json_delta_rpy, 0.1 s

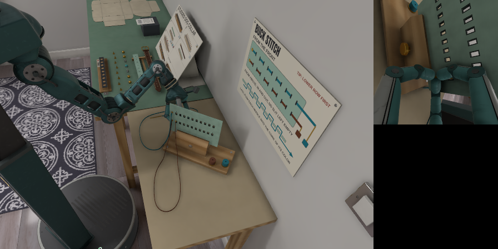R 382 -344 119, -58 -63 -52, -81 40 42, 6, tips 0 -11 136, 10 6 136, -10 6 137. Base. Camera -194 -753 889, 56 37 -74, 59 -81 4

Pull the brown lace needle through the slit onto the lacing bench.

{"arm": {"grip": 0.00, "thumb": {"thumb_x": 0.0, "thumb_y": 1.5, "thumb_z": 0.1}, "index": {"index_x": -1.0, "index_y": -0.6, "index_z": 0.1}, "middle": {"middle_x": -1.2, "middle_y": 1.1, "middle_z": -0.2}}}
